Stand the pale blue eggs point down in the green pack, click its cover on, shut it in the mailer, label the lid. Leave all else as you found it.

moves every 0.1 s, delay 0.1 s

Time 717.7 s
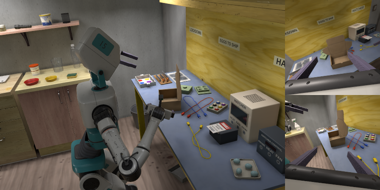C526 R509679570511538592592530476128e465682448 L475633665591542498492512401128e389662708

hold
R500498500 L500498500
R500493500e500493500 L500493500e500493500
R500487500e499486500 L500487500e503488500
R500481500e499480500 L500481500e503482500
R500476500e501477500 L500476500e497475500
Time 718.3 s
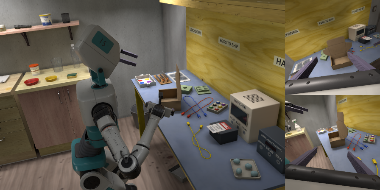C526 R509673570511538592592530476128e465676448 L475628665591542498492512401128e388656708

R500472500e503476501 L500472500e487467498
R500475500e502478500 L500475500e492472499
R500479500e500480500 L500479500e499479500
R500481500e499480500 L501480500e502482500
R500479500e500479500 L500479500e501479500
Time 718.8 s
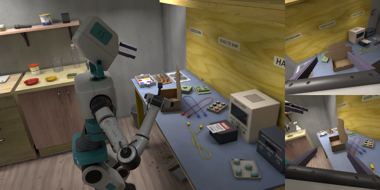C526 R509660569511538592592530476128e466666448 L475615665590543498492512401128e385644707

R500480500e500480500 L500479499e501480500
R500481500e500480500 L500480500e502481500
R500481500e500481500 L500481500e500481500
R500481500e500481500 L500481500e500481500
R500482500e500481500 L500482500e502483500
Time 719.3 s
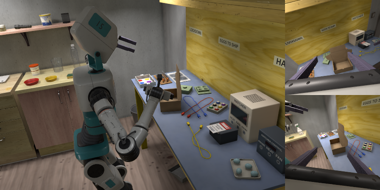C526 R509649569511538592592530476128e466655448 L475604665591542498492512401128e385633707

R500483500e500482500 L500483500e502484500
R500486500e499484500 L500486500e505488501
R500491500e497487500 L500491500e512496502
hold
hold
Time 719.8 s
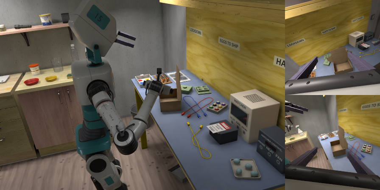C526 R509642569511538592592530476128e465646448 L475597665591542498492512401128e388626708

hold
hold
hold
R504498499498501500480
R509495498495502500500
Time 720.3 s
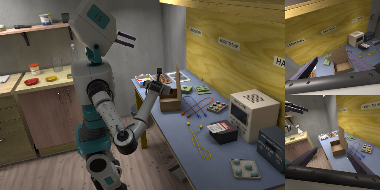C526 R509642569512539591592530475128e466645448 L475597665591542498492512401128e389626708

R515492497492504501500
R520489496489506501500
R522488495487508500500
R522488493485508500500
R521488493485508499500
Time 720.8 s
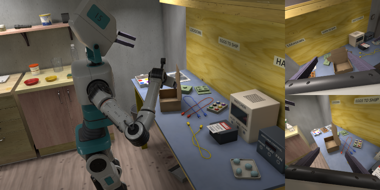C526 R520637566521558579588524459108e481641457 L475597665591542498492512401128e389626708

R519489493485508498500
R518491492485508498500
R517493491486508498500
R516495491486508498500
R514496492487507497500
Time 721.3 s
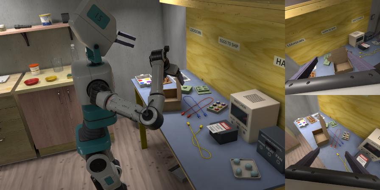C526 R529632562532575558582510443108e493633467 L475597665591542498492512401128e389626708

R510497495491505498500
R506499496495503499500
R502500498497502499500
hold
hold
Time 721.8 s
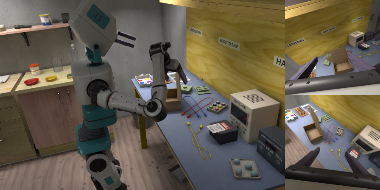C526 R532632560537581545577500436108e498627474 L475597665591542498492512401128e389626708

R500500500
hold
B503500506
B508500517
R501500501 B513500530
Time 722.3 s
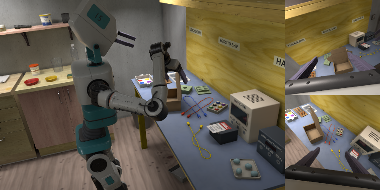C526 R533631561537581546578500437108e499627475 L475597666591542499494512401128e388626708

R501500502500499500500 B518501542
L500500501 B523501552
B527501560
R501501501 L500501501 B530502566
B532502571
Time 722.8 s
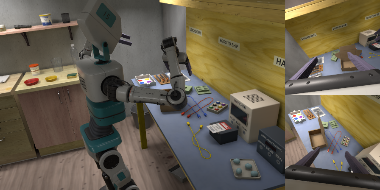C526 R545631595526581553590500456108e531627504 L465597684589542519515512402128e372626706

B533502574
B533502575
B533503573
L499500500 B531503570
B529502565
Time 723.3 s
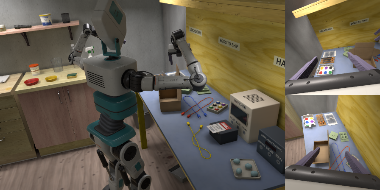C526 R549632637511581558598500481108e557627540 L449597703581542541540512409128e355626701

B525501557
B521501548
L501499499 B517501538
B512500527
B506500515
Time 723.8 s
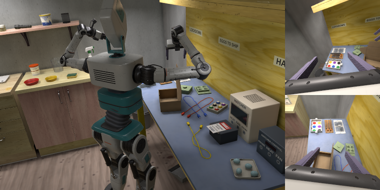C526 R544632669500581558600500501108e573627581 L433597714571542556557512419128e340626692

R501499498 L501500499
hold
R500500499
hold
hold
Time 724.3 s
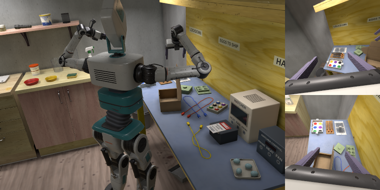C526 R544632669499581559600500501108e573627582 L433597714571542556557512419128e339626691

hold
R506499504
R515498509
R525498515
R534499520
R540503524501500500500
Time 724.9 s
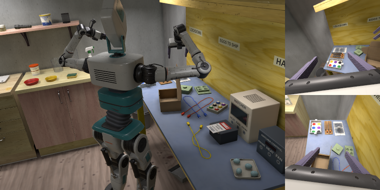C526 R551631673499581559600500502108e573627583 L433597714571542556558512419128e339626691

R542509526
R541518525
R538524524501500499500
R535530522
R532535521501500500500
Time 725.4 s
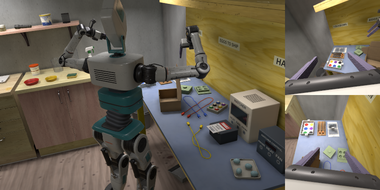C526 R573638686498581559600500502108e572630587 L433597714571542556558512419128e339626691

R529539519
R526542517
R523544516502500499500
R521545514
R519546512
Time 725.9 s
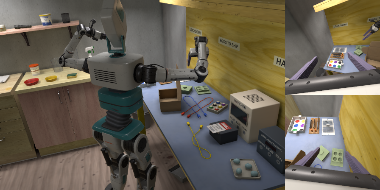C526 R589660696498580560600501503108e570637590 L433597714571542556558512419128e339626691

R518547512
R516549510
R514549509501500500500
R514546508
R512542506
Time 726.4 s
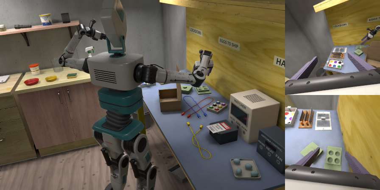C526 R599689702497579561600501504108e566647596 L433597714571542556558512419128e339626691

R508532504
R505520502
R503509501
hold
hold
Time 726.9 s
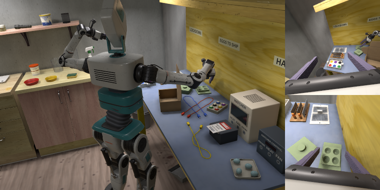C526 R603702704498579561600500503108e564650599 L433597714571542556558512419128e339626691

hold
R500508499
R499516499
R499522499
R499522500501500500475
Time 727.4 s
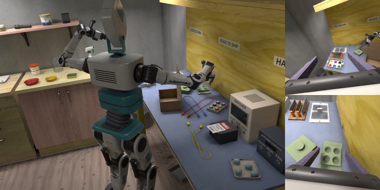C526 R602706703498579561600500503108e563651599 L433597714571542556558512419128e339626691

R499518500
R501511500
R500505500
hold
hold
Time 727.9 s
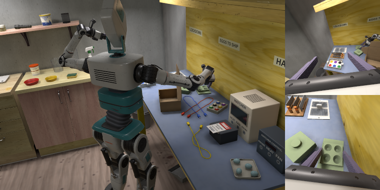C526 R602712703498578562600500503084e562654599 L433597714571542556558512419128e339626691

hold
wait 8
R500497499
R500490499500499500500
R498479500501498500500
R493470500502497501500
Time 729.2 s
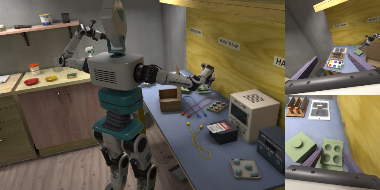C526 R602710703497578562600500504084e562654599 L433597714571542556558512419128e339626691

R486462498502496501500
R480457496502495501500
R476454494502494501500
R475452493503493501500
R477450491503492501500
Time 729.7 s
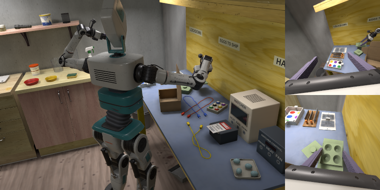C526 R592687701491576565599501513084e567649591 L433597714571542556558512419128e339626691

R479449489503492501500e506489493
R482449487502491501500
R484449486502491501500
R485449483502492500500
R485450480501492500500
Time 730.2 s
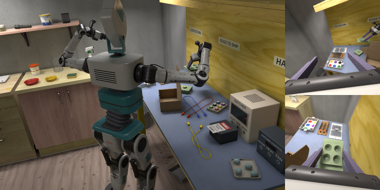C526 R581659695480572566596501528084e570642586 L433597714571542556558512419128e339626691

R486451478500491500500
R486453475500491500500
R484457471499491499500
R482461468499491499500
R478467465498491499500
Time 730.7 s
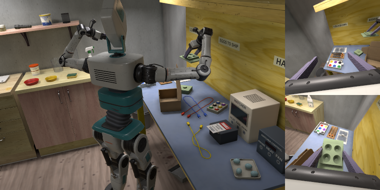C526 R571631679470573561589499545084e573630583 L433597714571542556558512419128e339626691

R474475462498491499500
R469484460498491499500
R465493460497491499500
R464502463496491499500
R465507468496491499500
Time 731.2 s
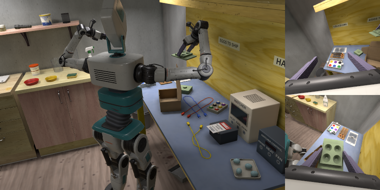C526 R556623660464576553582498558084e574627575 L433597714571542556557512419128e339626691

R473508477497493499500
R482506485498495500500
R490504493
hold
hold
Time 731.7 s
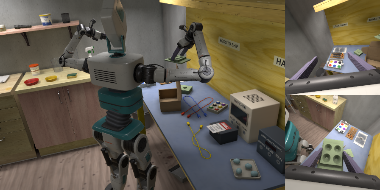C526 R545626650460579547576500565084e574629568 L433597714571542556558512419128e339626691

hold
B497500499
B489500495
B478500490
B467500484
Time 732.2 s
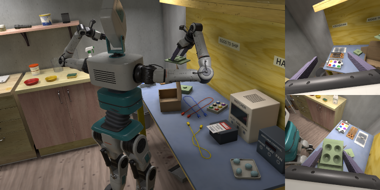C526 R543627646460579547577500564084e571629563 L432597711572543555556512418128e338626689

B458501480
R500499498 B450501476
B443502474
B438502471
B436502470
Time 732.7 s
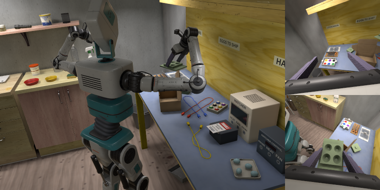C526 R532627616464579550582500557084e555629536 L427597690576543549549512414128e332626679

L500500500 B436502470
B437502470
B440501471
B446501474
B453501478
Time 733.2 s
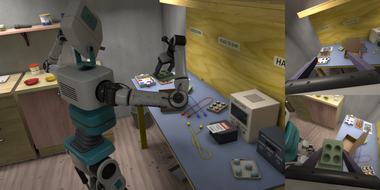C526 R512626577471579554588500548084e526629495 L416597663581542540539512409128e321626663

B462501482
B472500487
B483500492
R501501502 B493500496
B504500493
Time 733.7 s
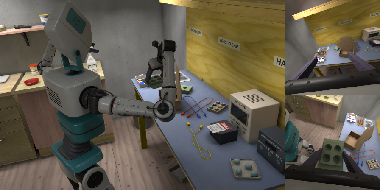C526 R501626560474579556590500543084e508629474 L410597651583542536534512407128e314626654

B514500483
B522500470
R502501499 B530499458
B537498447
L502500500 B543497439
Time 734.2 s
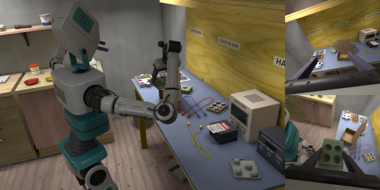C526 R512626555480579558594500533084e509629469 L431597655587542527524512404128e331626666

B548497433
B551497428
R501500499 B553496425
B553496425
B552496428
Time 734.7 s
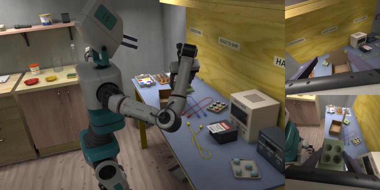C526 R536626535496579561600500506084e510629453 L486597653590542502497512401128e390625690

L500500499 B549497432
B544497438
B538498446
R499499500 B531499456
L498499500 B523499467
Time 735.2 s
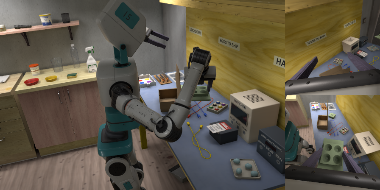C526 R553627512511579561598500482084e507629439 L532597639588543481473512404128e450625698

B515499478
R499500501 L497499501 B507500491
hold
hold
hold
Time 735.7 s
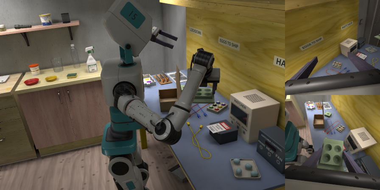C526 R556626507514579560597500477084e506629435 L541597635587542476468512406128e468626697

hold
hold
hold
hold
hold
R498506503500499500500
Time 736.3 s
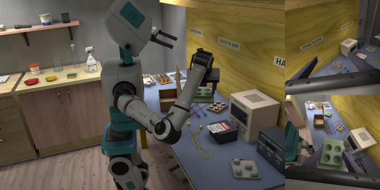C526 R556627507514579560597500477084e506629435 L541597635587542476468512406128e468626697

R495514508500498500500
R491524514499496500500
R488533519499494500500
R486539523499493500500
R484541524500493500500
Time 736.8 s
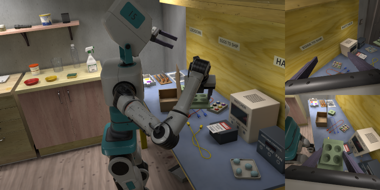C526 R552639514510580560599500484084e504633434 L541597635587542476468512406128e468626697

R484542525500492500500
R485542524500492500500
R485542524500492501500
R484542524500493501500
R484542525500493500500
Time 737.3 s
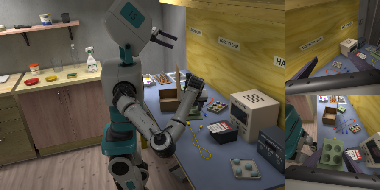C526 R543663528500580560600500499084e502643435 L541597635587542476468512406128e468626697

R484541525500493500500
R485541524500492500500
R485542524500492500500
R485542524501493500500
R485541524501493500500
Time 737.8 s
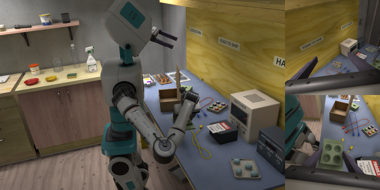C526 R535686542491580560599500514084e503655441 L541597635587542476469512406128e468626697

R487540521501494500500
R489538517501495500500
R493532510
R497526505500499500500
R499520502
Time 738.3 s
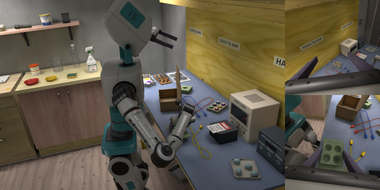C526 R529708552486579560597500523084e501667447 L541597635587542476469512406128e468626697

R500514500500500500518
R500508499
R500504499
hold
hold
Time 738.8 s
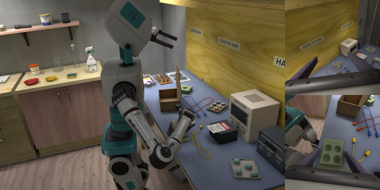C526 R529712552486579560597500523102e500668448 L541597635587542476468512406128e468626697

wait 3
R500495500499499499500
R501489500499498498460
R504482497498497496460
R508478491497496495460
R518479482496495495500
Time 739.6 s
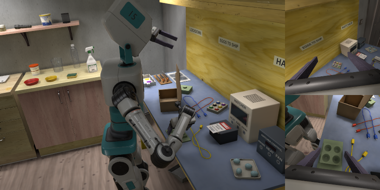C526 R530708551487580558597497525102e502666448 L541597635587542476468512406128e468626697

R526482474496493494500
R532486467495491492460
R535491464493489490470
R536494463492488490500
R536495463492488490500
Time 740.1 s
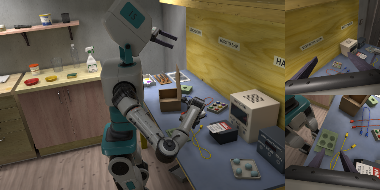C526 R544699536491587548591487540062e506657445 L541597635587542476468512406128e468626697

R536497462492488490500
R537499462491487490500
R537500463491486491500
R536500463491486491500
R537502462491487491500
